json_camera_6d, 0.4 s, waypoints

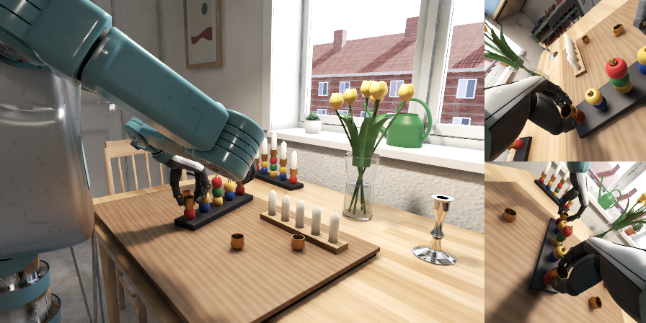R -136 97 809, 1 97 23, 83 -13 54, 27, tips 17 24 125, 24 66 125, 7 67 125. L -7 54 997, -1 97 23, -86 -12 50, 27, tips 13 -26 124, 24 -67 125, 6 -67 126. Base. Camera 374, 0 -97 -23
{"right": {"position": [-0.136, 0.097, 0.809], "rotation": [-0.557, -0.189, 0.809, 0.831, -0.133, 0.541], "gripper": 0.027, "thumb": [0.017, 0.024, 0.125], "index": [0.024, 0.066, 0.125], "middle": [0.007, 0.067, 0.125]}, "left": {"position": [-0.007, 0.054, 0.997], "rotation": [-0.510, 0.194, -0.838, -0.860, -0.122, 0.495], "gripper": 0.027, "thumb": [0.013, -0.026, 0.124], "index": [0.024, -0.067, 0.125], "middle": [0.006, -0.067, 0.126]}, "base": [0.000, 0.000, 0.000]}

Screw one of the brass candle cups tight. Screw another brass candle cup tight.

{"right": {"position": [-0.136, 0.097, 0.809], "rotation": [-0.893, -0.097, 0.440, 0.451, -0.206, 0.869], "gripper": 0.035, "thumb": [0.016, 0.022, 0.125], "index": [0.024, 0.070, 0.125], "middle": [0.007, 0.072, 0.125]}, "left": {"position": [-0.008, 0.054, 0.997], "rotation": [-0.024, 0.224, -0.974, -1.000, -0.003, 0.024], "gripper": 0.035, "thumb": [0.014, -0.022, 0.124], "index": [0.024, -0.072, 0.125], "middle": [0.006, -0.072, 0.126]}, "base": [0.000, 0.000, 0.000]}
